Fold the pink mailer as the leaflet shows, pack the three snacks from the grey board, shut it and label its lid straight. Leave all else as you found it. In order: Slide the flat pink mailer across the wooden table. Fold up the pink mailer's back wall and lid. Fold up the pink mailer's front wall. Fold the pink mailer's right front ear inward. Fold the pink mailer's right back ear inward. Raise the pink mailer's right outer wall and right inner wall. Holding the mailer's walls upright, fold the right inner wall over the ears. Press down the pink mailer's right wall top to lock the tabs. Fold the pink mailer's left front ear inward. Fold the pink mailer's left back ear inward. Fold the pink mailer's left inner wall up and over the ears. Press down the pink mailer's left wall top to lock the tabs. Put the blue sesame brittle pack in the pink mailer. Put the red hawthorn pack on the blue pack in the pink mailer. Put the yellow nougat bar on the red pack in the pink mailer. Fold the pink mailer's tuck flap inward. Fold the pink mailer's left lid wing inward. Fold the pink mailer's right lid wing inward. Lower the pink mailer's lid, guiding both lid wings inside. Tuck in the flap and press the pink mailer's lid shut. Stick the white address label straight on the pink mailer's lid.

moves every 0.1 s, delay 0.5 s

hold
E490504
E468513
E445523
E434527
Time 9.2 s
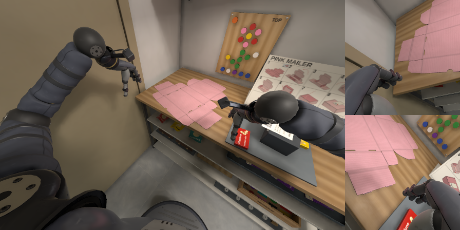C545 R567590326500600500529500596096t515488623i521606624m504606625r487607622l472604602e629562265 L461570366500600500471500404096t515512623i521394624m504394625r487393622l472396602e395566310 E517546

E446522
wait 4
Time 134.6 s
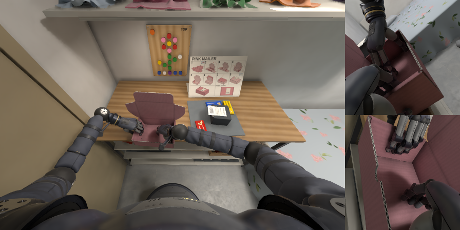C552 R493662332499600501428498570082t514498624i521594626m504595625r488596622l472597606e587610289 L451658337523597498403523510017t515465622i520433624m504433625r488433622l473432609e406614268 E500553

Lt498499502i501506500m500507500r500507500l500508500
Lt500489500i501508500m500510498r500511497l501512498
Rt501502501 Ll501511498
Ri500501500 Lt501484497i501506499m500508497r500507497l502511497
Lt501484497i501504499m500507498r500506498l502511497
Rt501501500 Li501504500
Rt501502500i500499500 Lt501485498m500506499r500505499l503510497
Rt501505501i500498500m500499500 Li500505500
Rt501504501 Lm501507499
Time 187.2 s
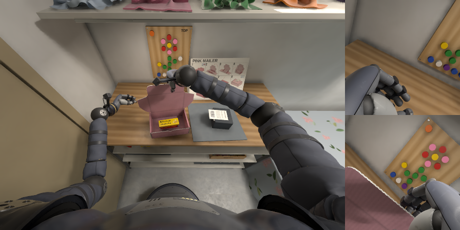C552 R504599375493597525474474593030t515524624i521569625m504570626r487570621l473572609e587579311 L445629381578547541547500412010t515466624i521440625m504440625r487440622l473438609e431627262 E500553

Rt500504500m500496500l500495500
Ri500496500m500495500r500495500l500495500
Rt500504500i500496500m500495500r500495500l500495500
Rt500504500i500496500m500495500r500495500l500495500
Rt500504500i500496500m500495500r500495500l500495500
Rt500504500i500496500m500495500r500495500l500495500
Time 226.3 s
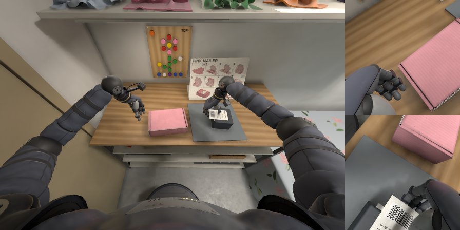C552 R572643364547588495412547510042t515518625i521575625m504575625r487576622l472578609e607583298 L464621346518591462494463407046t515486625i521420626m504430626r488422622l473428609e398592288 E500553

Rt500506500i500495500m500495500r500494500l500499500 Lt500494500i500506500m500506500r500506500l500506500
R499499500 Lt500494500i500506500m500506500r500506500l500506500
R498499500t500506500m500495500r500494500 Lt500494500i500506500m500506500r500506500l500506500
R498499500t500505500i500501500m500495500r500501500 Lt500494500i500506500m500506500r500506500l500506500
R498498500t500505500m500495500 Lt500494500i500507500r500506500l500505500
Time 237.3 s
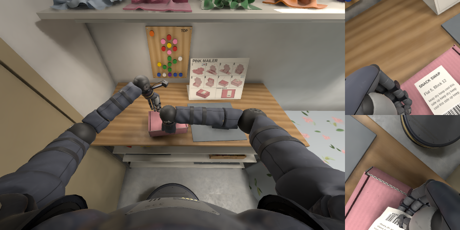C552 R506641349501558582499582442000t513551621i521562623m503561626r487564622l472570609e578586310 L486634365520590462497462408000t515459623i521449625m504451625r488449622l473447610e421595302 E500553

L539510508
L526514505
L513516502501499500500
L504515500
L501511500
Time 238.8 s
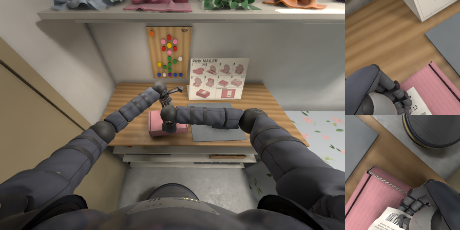C552 R506641349499557582500582443000t513551621i521562623m503561626r487564622l472570609e579586311 L505644369520591464497464407000t515459624i521450625m504452624r488451621l473447610e438598305 E500553

L500505491
Rm502500499 Li500502499r500502501l500504500
Lr500503501
Rm502499499
Rm502497498
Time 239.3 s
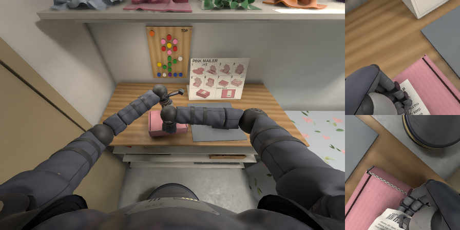C552 R506641349499557582500582443000t513551621i521562623m503562626r487564622l472570609e579586311 L505644363520591464497464407000t514460624i521449626m504452624r488451621l473447610e435600303 E500553

Rt500505498i500496499m501496499 Lt501496499i499503499
R500498499498500500500t500502500i500499500m500499500
R500497497496500500500t500499500i500501500m499501500r500501500l500501500
R500496497496500500500t500498500i500502500m499502500r500503500l500503500
R500496496t500496500i500503500m499503500r500504500l500504500 Lt501496499
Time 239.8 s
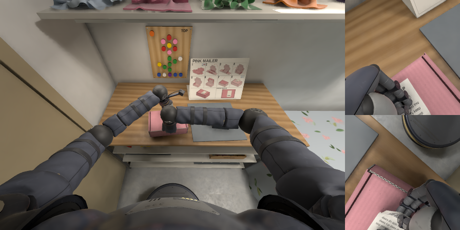C552 R506641349499557582500582443000t513551621i521562623m505564626r487564622l472570609e579586311 L505644363520591464497464407000t515459623i522449625m504452624r488454622l473451610e435600303 E500553

Rt500495500i500504500m500504500r500505500l500505500 Lt501497499
R500499496t501483502i500509500m500505499r500504500l500504500 Li500501500
R500499495t501482503i500511501m500504498r500501500l500501500
R500499493t502484503i500511501m499502498r500498500l500497500
R500500490t501491501i500503501m499500497r500498500l500495500 Lt500496499
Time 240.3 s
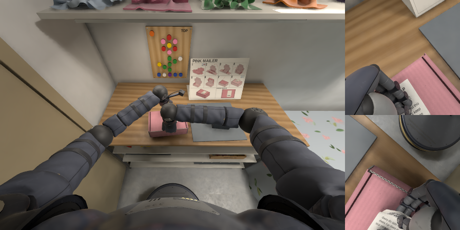C552 R506640348499561579500579439003t513549621i521566624m505567627r487567622l472573609e579585311 L505645362520591464497464407000t515460624i521451625m504453624r488454621l473451610e435600303 E500553

R499500488t501495500i500496500m499499497l500495500
R499500486i500493500m500499497 Li501498500r499496501
R499500487i500492500m500499498 Lr499494501l500496500
R500501489499500500500i500493500 Lt501496498
R502501489498500500500m500500501 L499504500i500499500
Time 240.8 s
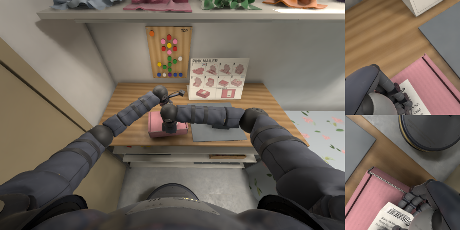C552 R506640346500560580500580440032t514529624i521579625m504572626r487568622l472573609e579585311 L505645362520591463497463407000t514462624i521453625m504454623r488455621l473451610e435601303 E500553

R509498485495499500500m500497502 Lt500497499
R517496483493499500500m500496502
R528503492494498500500
R535513503496497499500
R537517509497497499500
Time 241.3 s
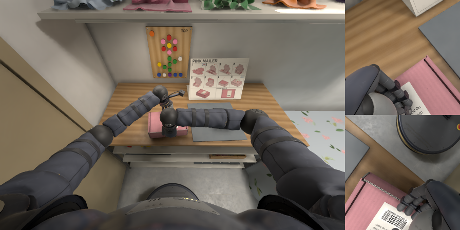C552 R506640340499562579500579438028t515527624i521568625m504571624r487568622l472570609e580587310 L505645362520591464497463407000t515460623i522451625m504454624r488453620l473447610e435601303 E500553

R533517511498497500500 L499504499
R521516514 L500504492
R509514516 L501505484
R502508512 L501505479e491506493
L500505479i500501500
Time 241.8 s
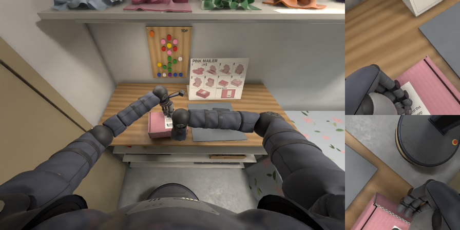C552 R521643337496569573503573431026t515527624i521567625m504567625r487568622l472570609e594586305 L505645362520591464497463407000t515460624i522451625m504453624r488453620l473447610e435601303 E500553

L501505479
Rm501499500 L502505479t500497499
L502505479
Rm501498500 L502505480
Rm500498500 L501505486i499502499
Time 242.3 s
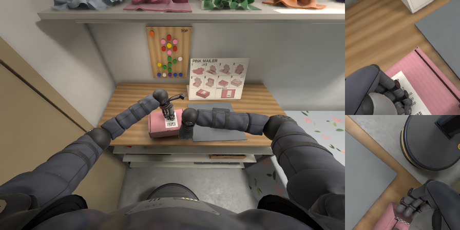C552 R527649341495570572505572431026t515527624i521567625m504568625r487568622l472570609e598586303 L506645355520591464498464407000t515460624i522449625m504452624r488451621l473447610e432603301 E500553

hold
hold
Rm500497500
R501499501t500495500i500505500m500503500r500505500l500505500 L499501499i500501500m500498501r500497501
R507488489499503500500t500486500i500513500m500513500r500511500l500512500 L497483499t500507501i501491502m500488503r499488503l498491502
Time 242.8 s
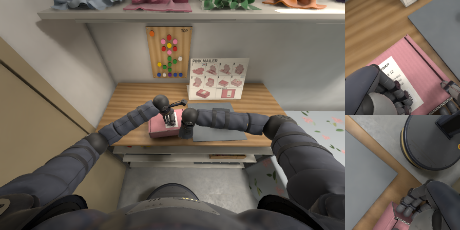C552 R527649341495570572505572431026t515527624i521567625m504568625r487568622l472570609e598586303 L507645346520591464497464407000t515460624i522450625m504452624r488451621l473447610e430606297 E500553

R516476478496506500500t500479500i500521500m500524499r500518500l500518500 L492464499500500501500t500524502i502475503m499469504r498472503l498480503
R526469481493510501500t500481500i500518500m500520500r500515500l501515499 L476461499503501503500t501533501i500461500m500460501r499464500l500471501
R535467492491513501500m500511500r500513500 L461472497505502505500t501531500i499470499m500471499r501473499l500475498
R538467500489515501500 L452480498507502506500i498482497m501486497r502486498e461486493
R538468503488516501500l500501500 L450484498507502506500m500495498r501493499l502491498
R538467503489516501500 L450485498506502507500l501493498
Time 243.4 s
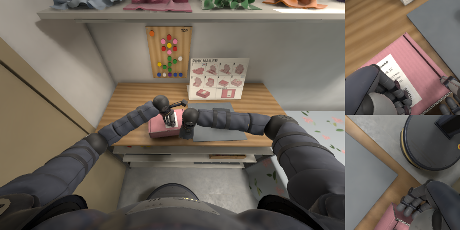C552 R529645338497571571503571429042t515519624i521575626m504575625r487575622l472578609e602584301 L506640345520591463497463407001t514462624i522446626m504446626r487444623l472442611e428603298 E500553

R536470501490514501500 L450484498506502507500i500499500l500492498
R523481500494509501500l499502500 L451483497507502507500
R508493500 L454486497506502506500
L470492499
R499501501500500499500 L489498500501500501500
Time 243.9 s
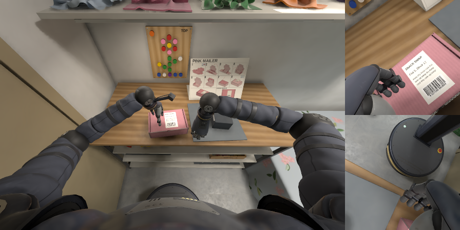C552 R548628334511583555482556420073t515503624i521590625m504591625r487591622l473591608e616574295 L484627345510596474498474404071t515497625i521410625m504411625r488411622l473413610e409596294 E500553

L500500501
hold
hold
hold
hold
